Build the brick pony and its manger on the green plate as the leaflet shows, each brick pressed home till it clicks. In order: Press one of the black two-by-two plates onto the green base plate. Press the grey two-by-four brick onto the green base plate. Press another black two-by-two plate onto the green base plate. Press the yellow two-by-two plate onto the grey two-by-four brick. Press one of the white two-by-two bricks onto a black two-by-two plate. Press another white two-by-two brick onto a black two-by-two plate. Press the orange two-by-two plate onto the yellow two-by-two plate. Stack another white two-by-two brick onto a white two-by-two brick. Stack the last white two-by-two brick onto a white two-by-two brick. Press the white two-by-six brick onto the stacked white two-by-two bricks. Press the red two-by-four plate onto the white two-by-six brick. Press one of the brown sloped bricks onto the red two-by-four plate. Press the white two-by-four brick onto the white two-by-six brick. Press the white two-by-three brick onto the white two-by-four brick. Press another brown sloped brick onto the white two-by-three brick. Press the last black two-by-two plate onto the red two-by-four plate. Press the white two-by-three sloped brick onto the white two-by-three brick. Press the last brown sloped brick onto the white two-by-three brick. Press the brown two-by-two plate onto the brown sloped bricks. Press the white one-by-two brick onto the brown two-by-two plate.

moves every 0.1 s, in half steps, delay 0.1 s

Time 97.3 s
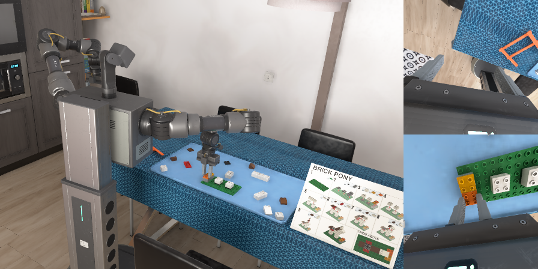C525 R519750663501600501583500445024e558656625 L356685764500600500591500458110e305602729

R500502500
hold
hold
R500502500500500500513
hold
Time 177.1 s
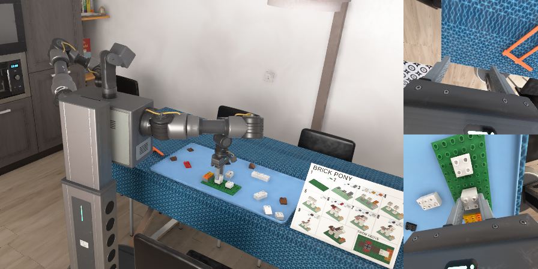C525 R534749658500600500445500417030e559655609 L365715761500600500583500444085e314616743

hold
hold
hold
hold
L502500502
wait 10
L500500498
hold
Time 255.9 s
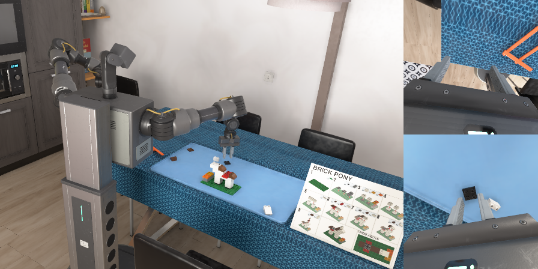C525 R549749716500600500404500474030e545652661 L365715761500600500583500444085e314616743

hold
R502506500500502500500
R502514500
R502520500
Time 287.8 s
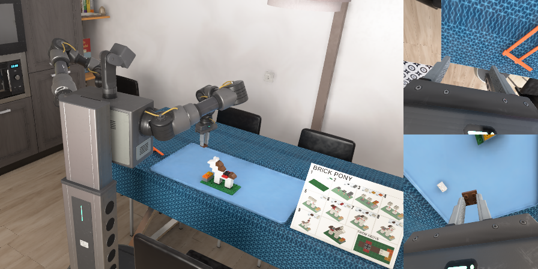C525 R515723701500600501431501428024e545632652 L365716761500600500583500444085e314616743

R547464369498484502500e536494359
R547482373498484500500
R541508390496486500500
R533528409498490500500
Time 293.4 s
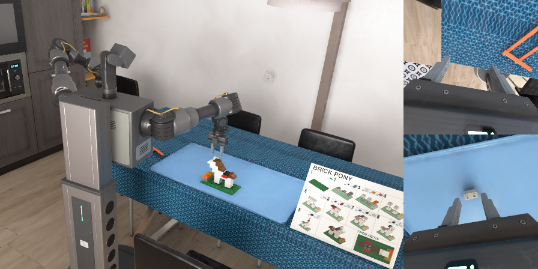C525 R534749722500600500587500452043e540651668 L365715761500600500583500444085e314616743

hold
R500506500
R500514500500498500500
R500524500
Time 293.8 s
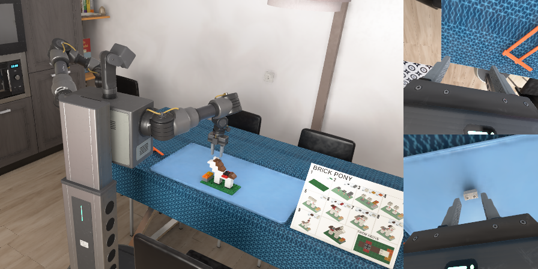C525 R534750722500600500588500452043e540651668 L365715761500600500583500444085e314616743

R500528500
R500524500
R500518500
R500510500
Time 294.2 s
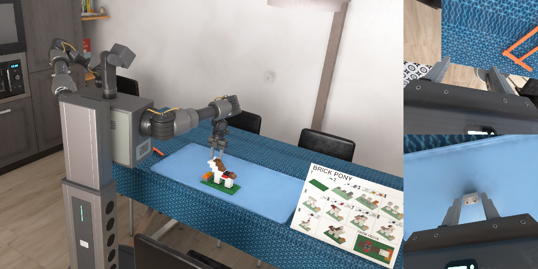C525 R534755722500600500588500452043e540655669 L365716761500600500583500444085e314616743

R500506500500500500476
hold
hold
hold
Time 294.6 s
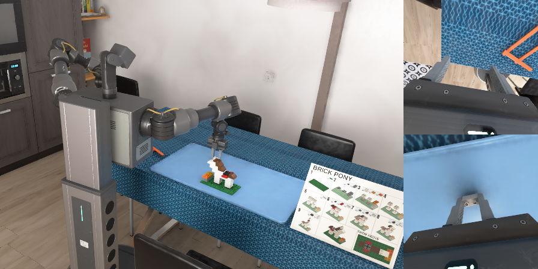C525 R534756722500600500588500453031e539656670 L365715761500600500583500444085e314616743

R500498498
R501490494502504500500
R500476486502510500500
R496454467500526500500
R494430447500542500500
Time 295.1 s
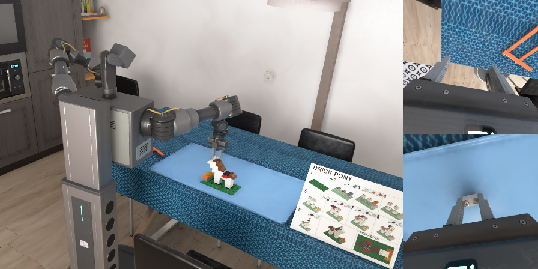C525 R534754721500600500586500450030e541654668 L365716761500600500583500444085e314616743

R493406425498560500500
R488388408498572502500e539438408
R490380398500580502500e532422397
R488382392500584502500e520414394
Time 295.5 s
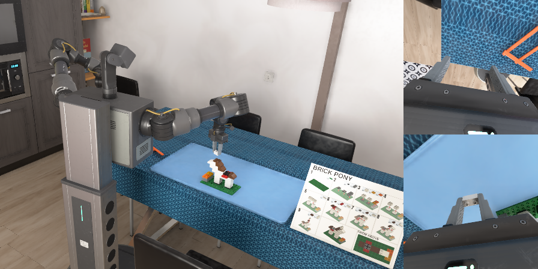C525 R533737707500600500561500421030e549645653 L365716761500600500583500444085e314616743

R486400392498586502500e514428395
R488422390496586502500e507444400
R488454392496586502500e509468402
R490480394498584502500e511494405
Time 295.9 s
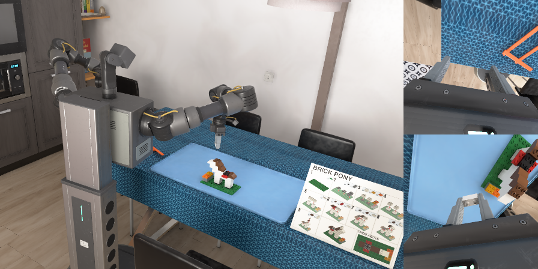C525 R531716686500600501507501400030e552630631 L365716761500600500583500444085e314616743

R489512404498576502500
R491534420498562500500
R494540443498546500500
R496530465498528500500
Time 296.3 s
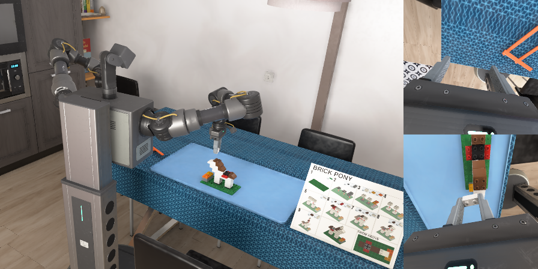C525 R529717667500600501455501411030e555633614 L365715761500600500583500444085e314616743

R498516484
R498504496500504500500
hold
hold
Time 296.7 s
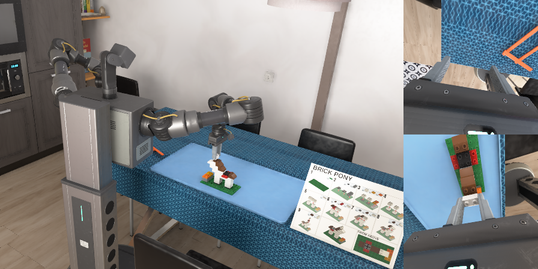C525 R529721662500600500444500417030e556636611 L365715761500600500583500444085e314616743

hold
R500502500
hold
R498504498
R500504498
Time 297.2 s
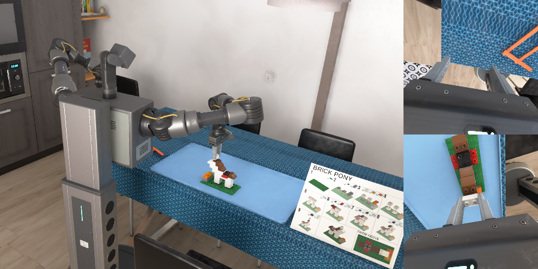C525 R529721662500600500444500417030e556636611 L365715761500600500583500444085e314616743

R500504498
R500504500
hold
R500504500
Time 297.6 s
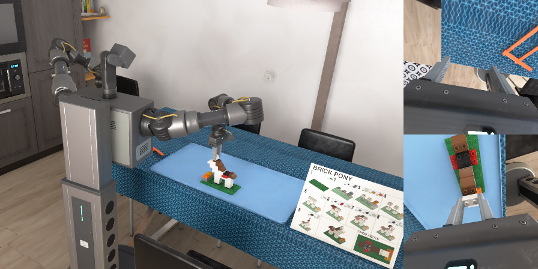C525 R529722662500600500444500417030e557637611 L365715761500600500583500444085e314616743

R500510500
R500514500
R500512500
hold
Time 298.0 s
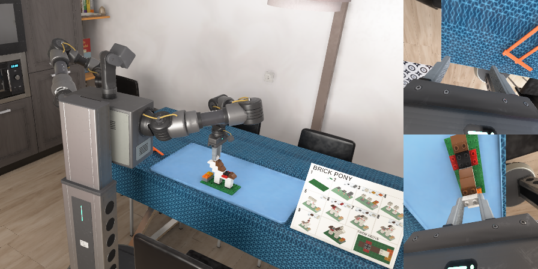C525 R529723662500600500444500417030e557637612 L365715761500600500583500444085e314616743

R500506500
R500504500
hold
hold
R500500500
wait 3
R500500500500500500514
hold
hold
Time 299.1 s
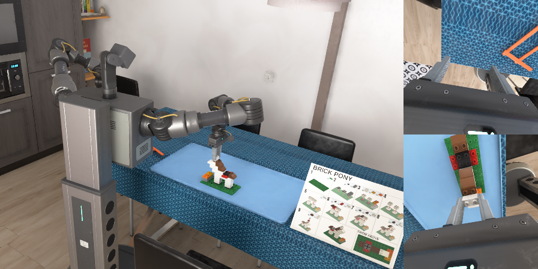C525 R529723662500600500444500417030e557638611 L365715761500600500583500444085e314616743

hold
hold
hold
R500496500
R500486500
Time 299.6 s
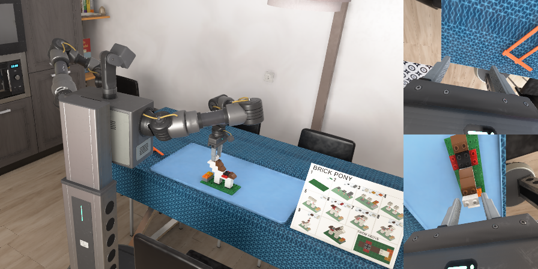C525 R529723662500600500444500417044e557638611 L365715761500600500583500444085e314616743

R502470502
R507448505
R521436512e489462489
R540444519e487458492
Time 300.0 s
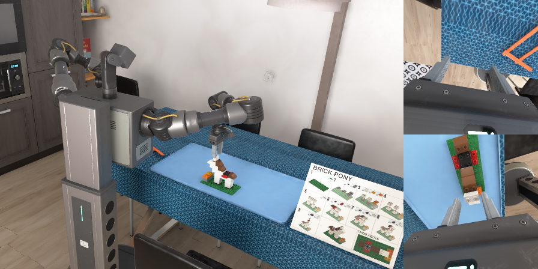C525 R529717663500600500444500417044e556635610 L365715761500600500583500444085e314616743

R559460529
R580480539
R593494545
R597502545
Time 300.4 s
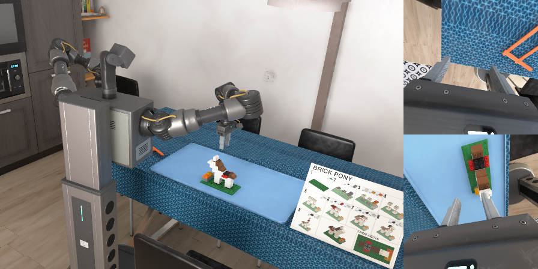C525 R540708668500600500444500417044e554630610 L365715761500600500583500444085e314616743

R591502545
R578500539e495490540
R561500531e494490536
R540500519e495494524
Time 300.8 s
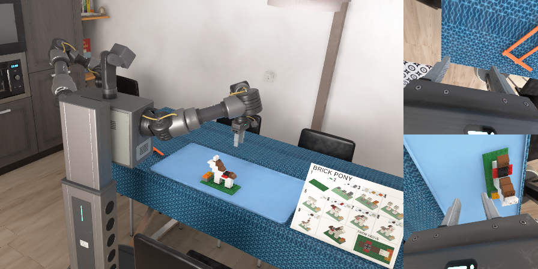C525 R559708677499600500444499417044e554629618 L365715761500600500583500444085e314616743

R523502511
hold
hold
hold
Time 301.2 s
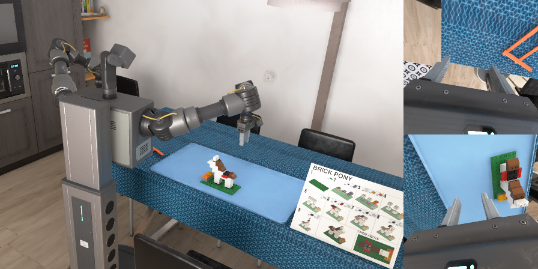C525 R564708680500600500444500417044e553628622 L365715761500600500583500444085e314616743

hold
hold
hold
hold
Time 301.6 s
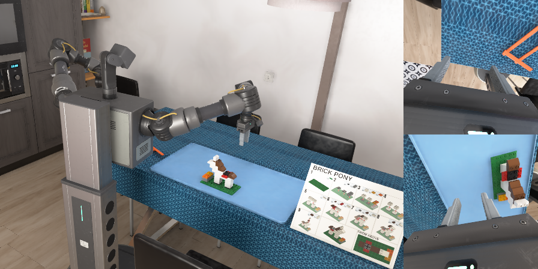C525 R564708680500600500444500417044e553628622 L365715761500600500583500444085e314616743

hold
hold
hold
hold
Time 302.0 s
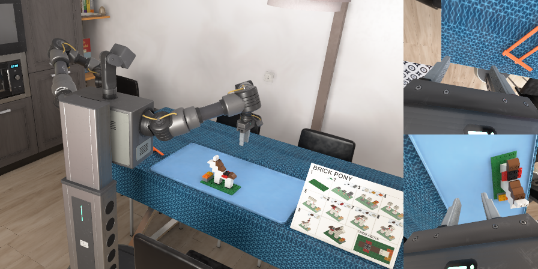C525 R564708680500600500444500417044e553628622 L365715761500600500583500444085e314616743

done
